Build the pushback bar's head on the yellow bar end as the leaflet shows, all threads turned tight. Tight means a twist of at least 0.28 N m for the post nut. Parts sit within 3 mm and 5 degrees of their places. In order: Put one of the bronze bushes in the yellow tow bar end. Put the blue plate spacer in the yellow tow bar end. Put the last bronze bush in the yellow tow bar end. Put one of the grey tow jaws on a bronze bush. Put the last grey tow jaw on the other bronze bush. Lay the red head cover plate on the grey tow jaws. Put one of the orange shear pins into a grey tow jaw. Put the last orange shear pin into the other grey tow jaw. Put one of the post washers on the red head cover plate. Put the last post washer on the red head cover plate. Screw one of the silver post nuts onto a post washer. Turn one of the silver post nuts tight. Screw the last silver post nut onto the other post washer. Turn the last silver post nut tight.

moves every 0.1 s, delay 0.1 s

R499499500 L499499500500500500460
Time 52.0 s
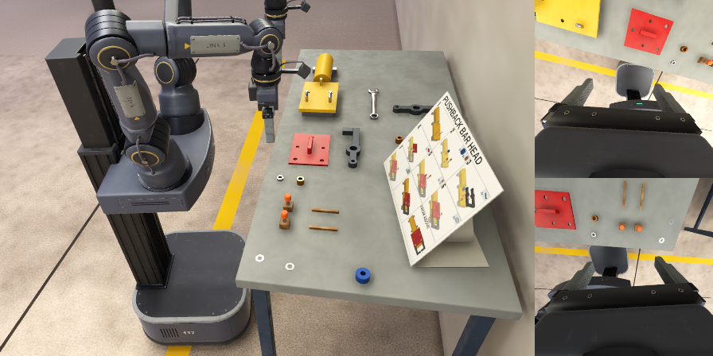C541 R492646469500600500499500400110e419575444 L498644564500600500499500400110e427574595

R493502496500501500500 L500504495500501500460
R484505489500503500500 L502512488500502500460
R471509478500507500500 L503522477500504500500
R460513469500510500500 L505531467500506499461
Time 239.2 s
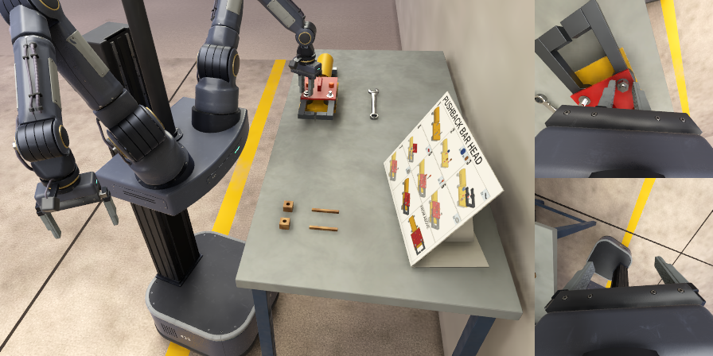C541 R392660400500600500404500473110e374563465 L523701605500600500418500557030e469586614

L500499499500448500500
L500500500500447500500
L500500500500448500500
L500499500500447500500
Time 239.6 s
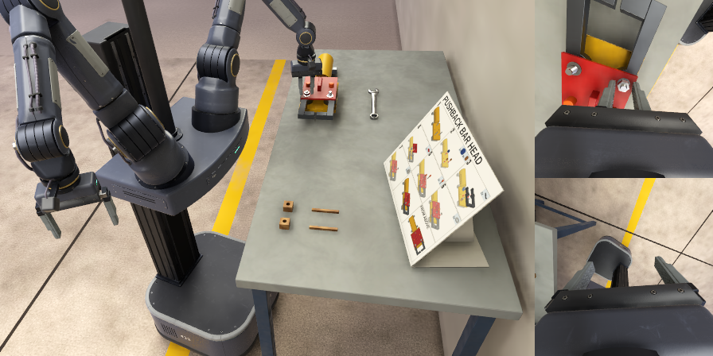C541 R392660400500600500404500473110e374563465 L523701605500600500401500483030e473582610

L500499499500448500500e506495491
L500499499500447500500
L500499500500448500500
L500499500500447500500
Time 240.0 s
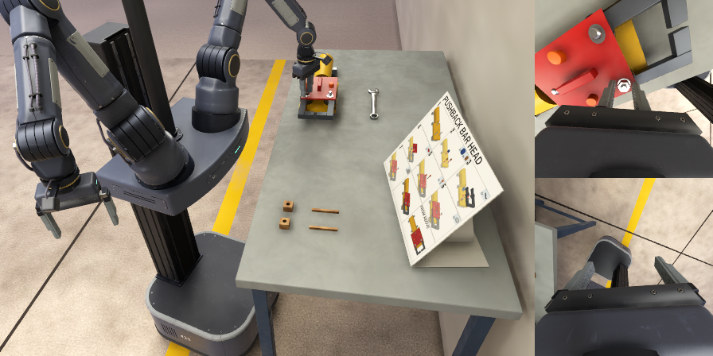C541 R392660400500600500404500473110e374563465 L523701605501600500443500418030e476580606

L499500500500449501500
L500500500500449500500e505497494
L500500500500448500500
L499499500500448500500
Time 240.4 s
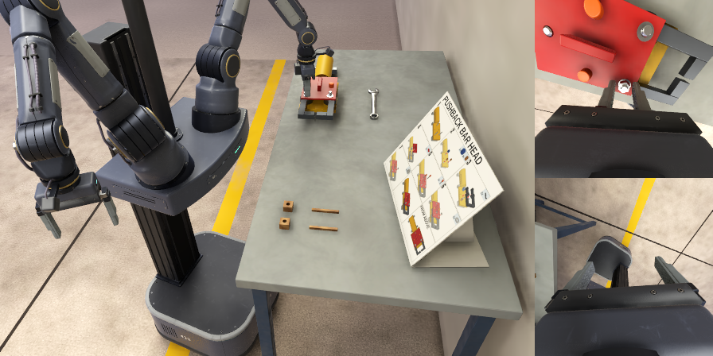C541 R392660400500600500404500473110e374563465 L523701605500600500518500402030e479578602

L500499500500448500500
L499500500500448500500
L499500500500447500500
L499499500500448500500e504498494
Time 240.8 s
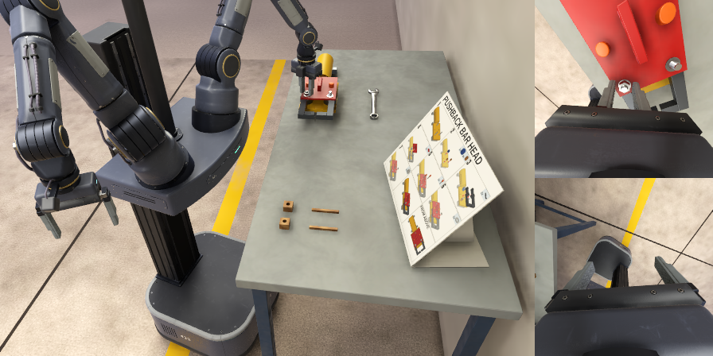C541 R392660400500600500404500473110e374563465 L523701605500600500582500443030e482576598

L500499500500449500500
L500499500500447500500
L500499499500447500500
L499500499500447500500
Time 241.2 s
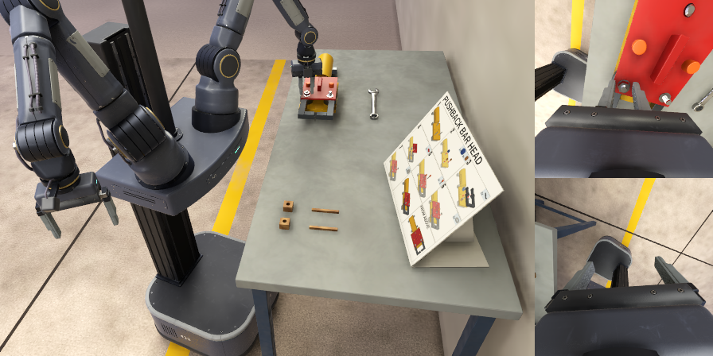C541 R392660400500600500404500473110e374563465 L523701605500600500599500517030e484575595

L499500499500447500500
L499500500500448500500e504498493
L499499500500448500500
L499499500500447500500
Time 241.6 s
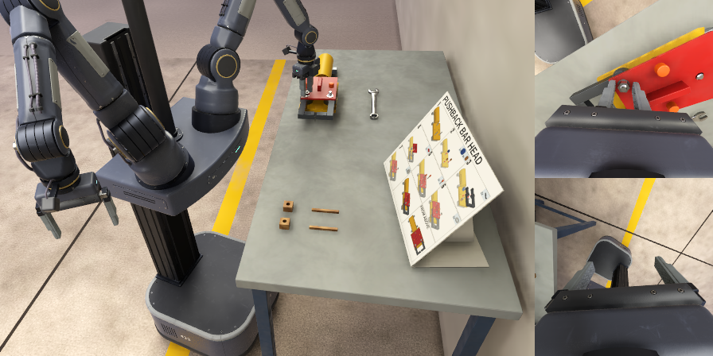C541 R392660400500600500404500473110e374563465 L522701605500600500557500582030e487574591

L500500499500458500500
L500500499500478500500
hold
hold
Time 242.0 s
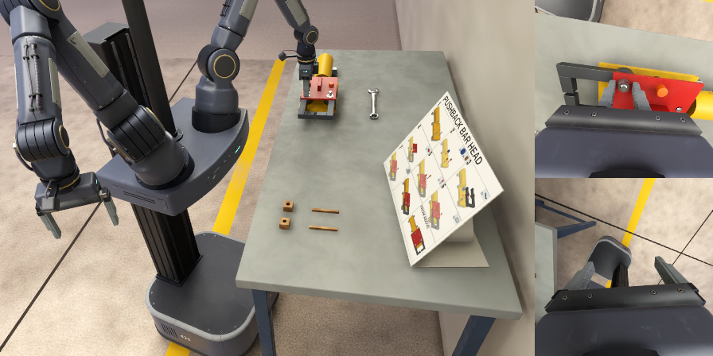C541 R392660399500600500404500473110e374563465 L523701605500600499512501599030e489574588

hold
L499500500501500500470
hold
hold
hold
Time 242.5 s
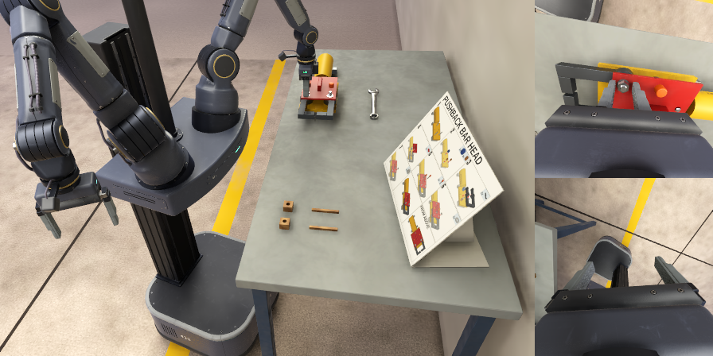C541 R392660399500600500404500473110e374563465 L522701605500600500512500599026e489574588

hold
hold
L500499500500510500500
L500499500500531500500
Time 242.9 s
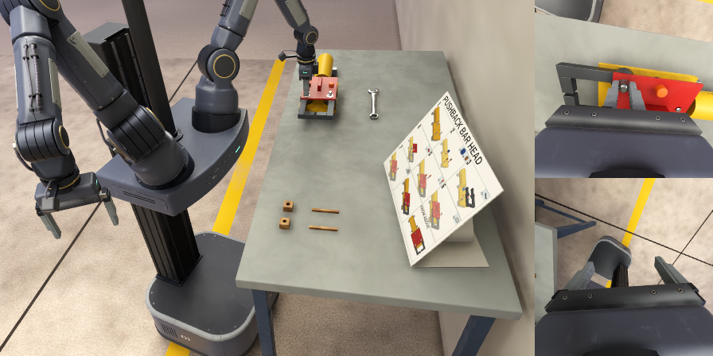C541 R392660399500600500404500473110e374563465 L522701605500600500514500599018e489574588

L500499501500546500500e493501511
L500499500500551500500
L500499500500551500500
L500499500500552500500
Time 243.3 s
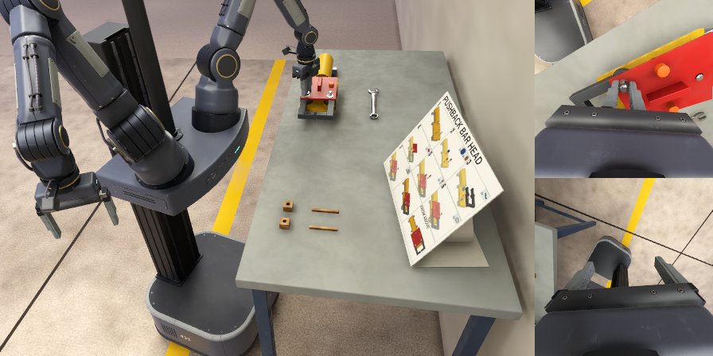C541 R392660400500600500404500473110e374563465 L523701605500600500572500569018e487574591

L500499500500553500500
L500499500500553500500
L500499500500552500500e492503510
L499499500500551500500
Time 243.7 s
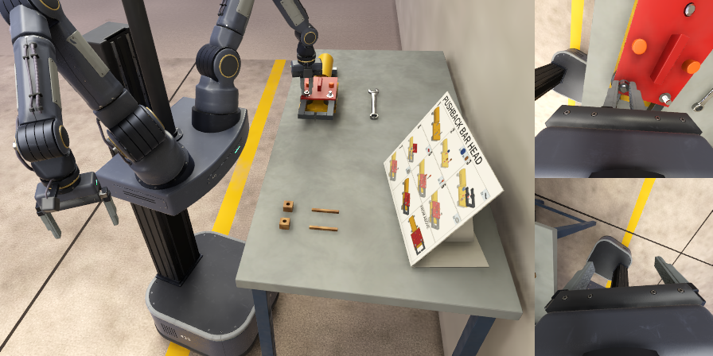C541 R392660400500600500404500473110e374563465 L523701605500600500600500498018e485575594

L499499500500552500500
L499499500500552500500
L499499500500552500500
L499499500500552500500e493504510
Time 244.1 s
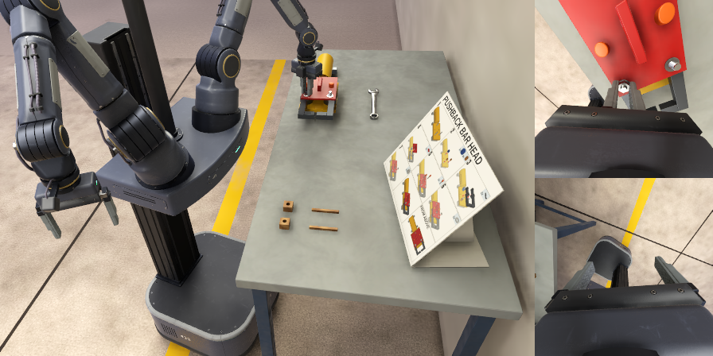C541 R392660400500600500404500473110e374563465 L523701605500600500569500428018e482576598

L499499500500552500500
L499499500500552500500
L499499500500551500500
L498499500500552500500e492505510
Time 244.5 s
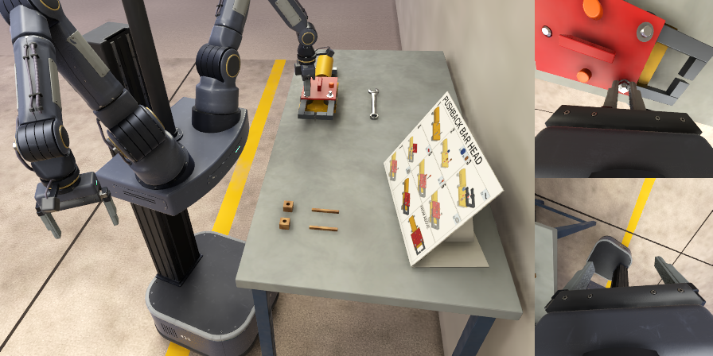C541 R392660399500600500404500473110e374563465 L523701605500600500498500400018e479578602

L498499500500552500500
L498499500500553500500
L498499501500552500500
L498499501500552500500e491507511
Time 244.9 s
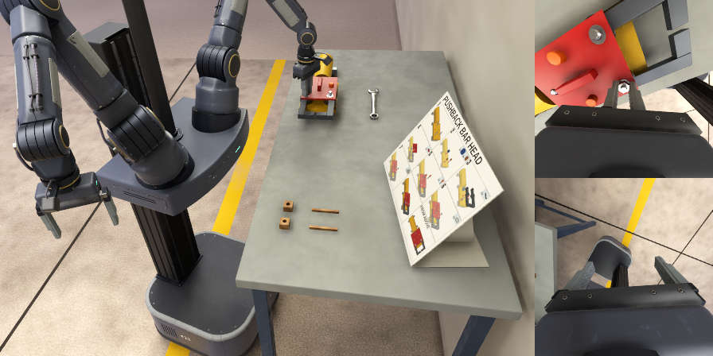C541 R392660399500600500404500473110e374563465 L523701605500600500428500431018e476580606

L498499501500552500500
L499499501500552500500
L499499501501553500500
L499499501501552500500e491508511
